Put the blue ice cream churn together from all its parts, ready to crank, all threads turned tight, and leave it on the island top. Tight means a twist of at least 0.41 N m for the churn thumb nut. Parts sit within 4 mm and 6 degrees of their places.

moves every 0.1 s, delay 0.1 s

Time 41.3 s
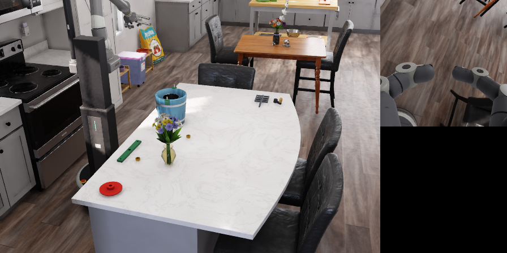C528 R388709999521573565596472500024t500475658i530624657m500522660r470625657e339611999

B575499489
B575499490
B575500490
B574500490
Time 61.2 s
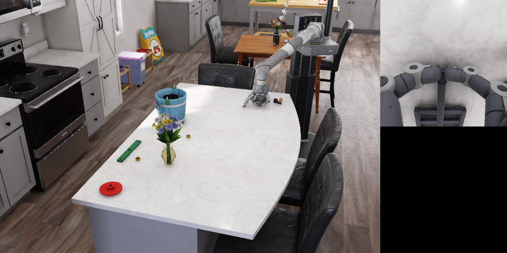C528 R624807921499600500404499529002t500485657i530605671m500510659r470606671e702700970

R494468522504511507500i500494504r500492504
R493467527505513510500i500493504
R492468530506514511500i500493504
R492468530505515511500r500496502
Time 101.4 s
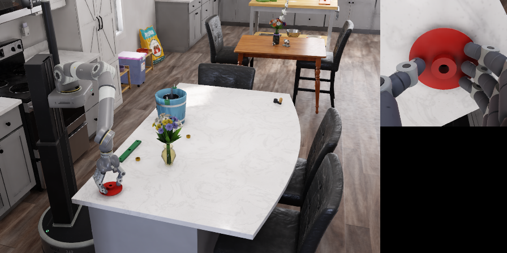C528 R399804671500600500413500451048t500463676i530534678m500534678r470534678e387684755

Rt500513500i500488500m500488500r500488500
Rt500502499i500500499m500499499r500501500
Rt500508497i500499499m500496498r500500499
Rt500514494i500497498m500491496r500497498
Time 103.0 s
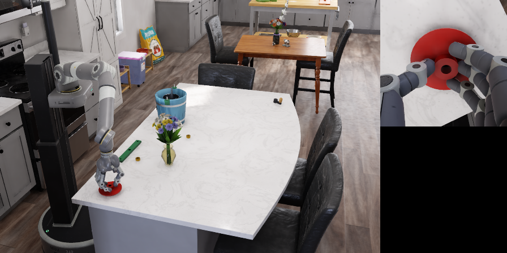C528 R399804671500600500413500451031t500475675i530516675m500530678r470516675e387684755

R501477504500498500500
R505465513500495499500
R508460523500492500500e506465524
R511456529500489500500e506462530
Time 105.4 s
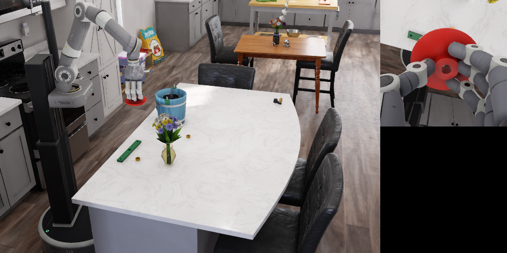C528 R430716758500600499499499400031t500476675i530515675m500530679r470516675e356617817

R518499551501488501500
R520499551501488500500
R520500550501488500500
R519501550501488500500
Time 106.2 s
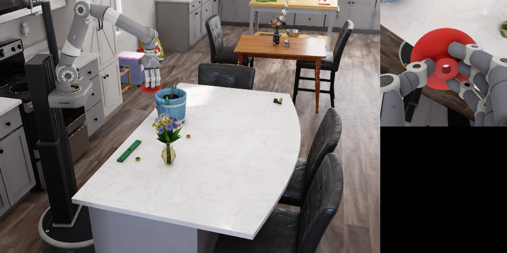C528 R446717804499600499535500406031t500476675i530515675m500530679r470516675e355618829

R519506549501488500500t500514496m500478494r500497499
R519508549500488500500
R519509550500487499500
R518510550501487499500
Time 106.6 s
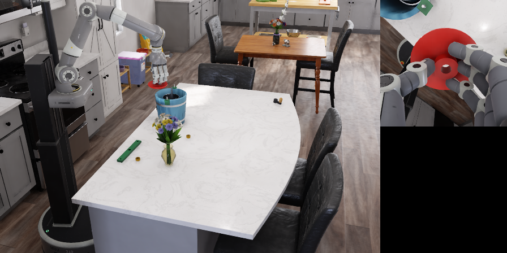C528 R454720826499600499552500415031t500475675i530515675m500530679r470515675e361621835

R518511549501488500500
R519512548500488500500
R519513549500488499500
R518513549501488499500
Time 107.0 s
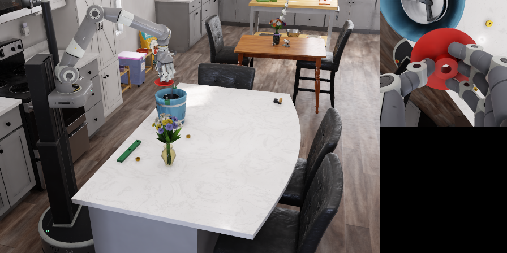C528 R462726848499600499567500426031t500475675i530515675m500530679r470515675e368627843

R517513547501488499500
R516518541501490499500
R513523533500492500500
R507524518500495500500
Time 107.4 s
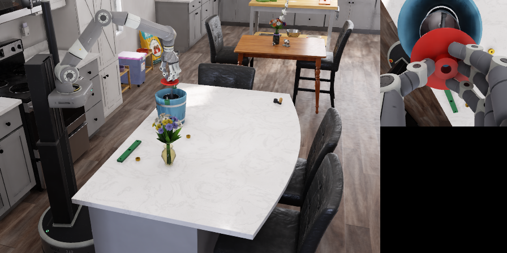C528 R468734866499600499578501438031t500475675i530515675m500530679r470515675e376635850

R502521506
R499512499
hold
R500499499
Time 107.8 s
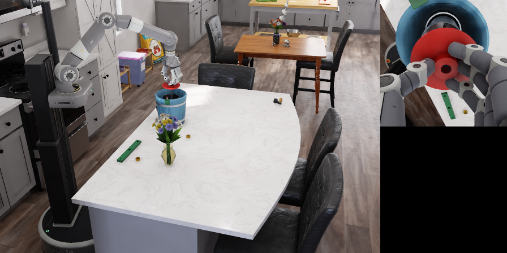C528 R469740868499600500579501439031t500475675i530515675m500530679r470515675e378637851

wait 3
Rm500477493r500499500
R500499499
hold
hold
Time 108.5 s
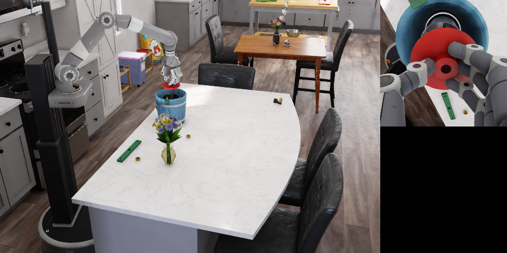C528 R469740867499600500579500439031t500475675i530515675m500530679r470515675e378637851

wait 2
R501502500500500499500
R501504500499500498500
R501505500499500498500
R501505500499500499500
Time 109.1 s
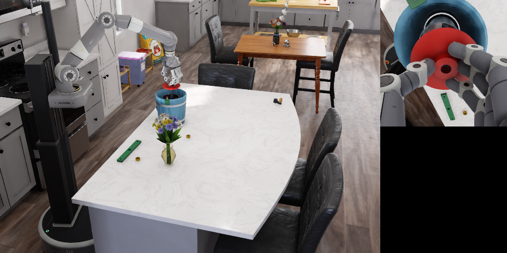C528 R469741867501600499579499439031t500475675i530515675m500530679r470515675e377637852

R501505500
R500505500
R499505500
R499505500
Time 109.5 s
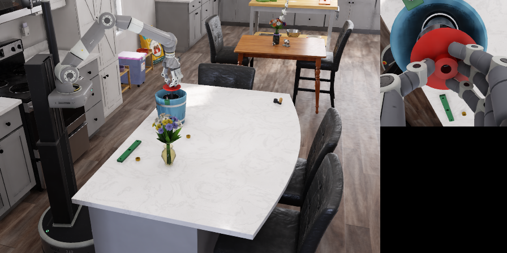C528 R469743868502600498579498439031t500475675i530515675m500530679r470515675e378638852

R500505500
R500505500
R499505500
R499505501
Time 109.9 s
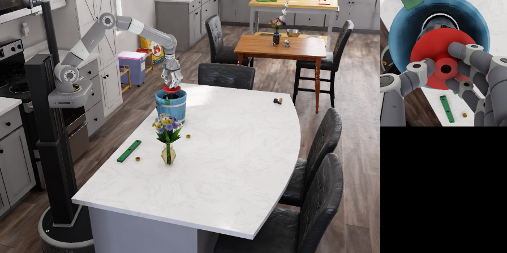C528 R469746868502600498579498439031t500475675i530515675m500530679r470515675e378639852

R499505501
R499505501
R498505500
R498505500
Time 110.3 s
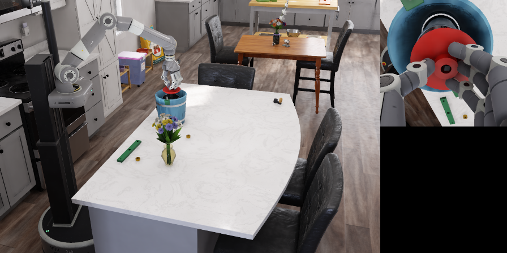C528 R469748868502600498579498439031t500475675i530515675m500530679r470515675e379639853

R499505501
R499505501
R499505501
R499505501
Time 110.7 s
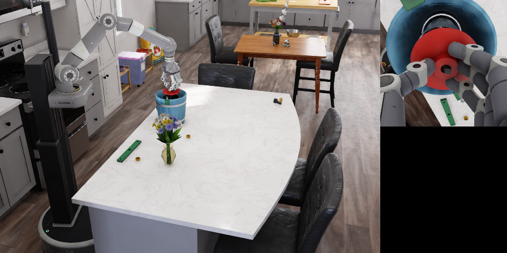C528 R468751868501600498579498439031t500475675i530515675m500530679r470515675e379640853

R499505500
R499505500
R499505501
R499505501
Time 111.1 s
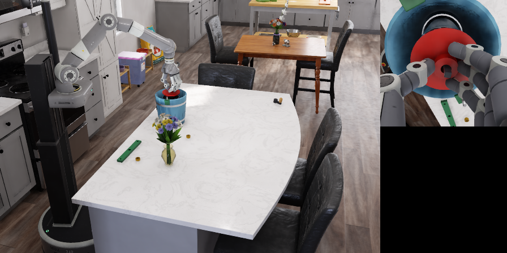C528 R468753869502600498579498439031t500475675i530515675m500530679r470515675e380640854

R499505501
R499505500
R499505500
R499505500
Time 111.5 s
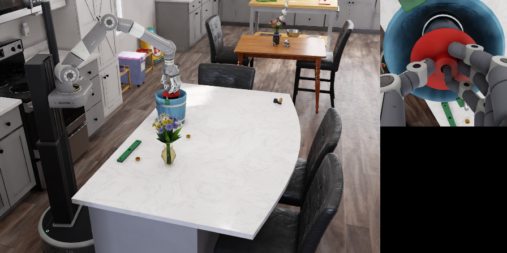C528 R468755869502600498579498439031t500475675i530515675m500530679r470515675e380641854

R499505500
R500505500
R500505500
R500505500
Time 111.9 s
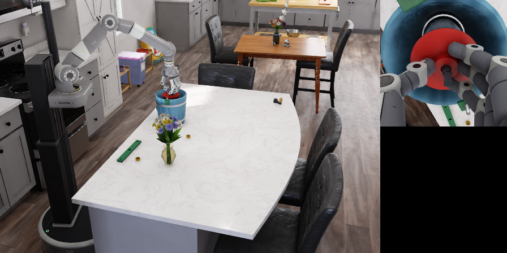C528 R467758869501600498579498439031t500475675i530515675m500530679r470515675e381642855

R500505500
R500505500
R500505500t500514496m500476492
R500504500
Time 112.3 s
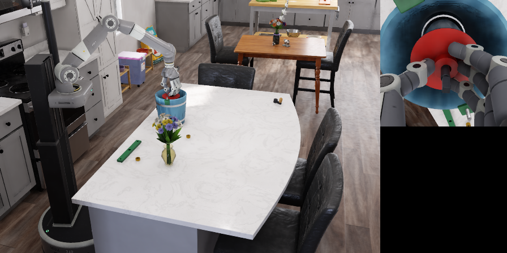C528 R467760869502600498579498439031t500475676i530515675m500530679r470515675e382643855

hold
hold
hold
R499501500
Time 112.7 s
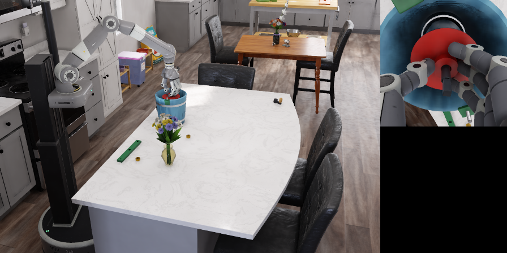C528 R468761869501600499579498439031t500475676i530515675m500530679r470515675e382643855

hold
hold
R500500500
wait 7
Rt500512496m500480493
Rt500505499m500491498r500499500
Rt500499500m500501500r500501500
Rt500498500i500502500m500502500r500502500
Rt500497500i500504500m500502500r500503500
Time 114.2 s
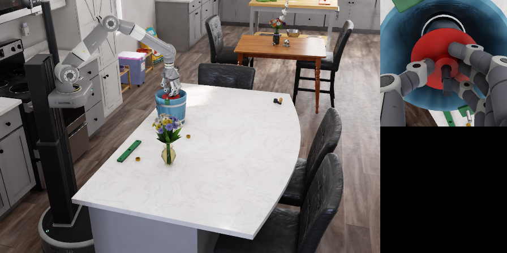C528 R467761869501600499579498439035t500474676i530515675m500532679r470516675e382643855

Rt500496500i500505500m500503500r500504500
Rt500488500i500514502m500509499r500516502
Rt500486500i500515502m500507499r500518502
Rt500487499i500513502m500502499r500513502
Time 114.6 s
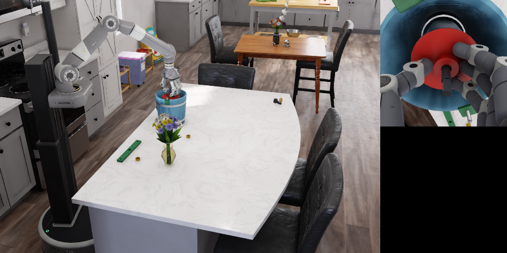C528 R467761869502600498579498439050t500465676i530528677m500539679r470529677e382643855

Rt500490499m500497499r500506501
R500499500t500496500i500504501m500496500
R500491500t500502500
R500481500t500504500r500501500
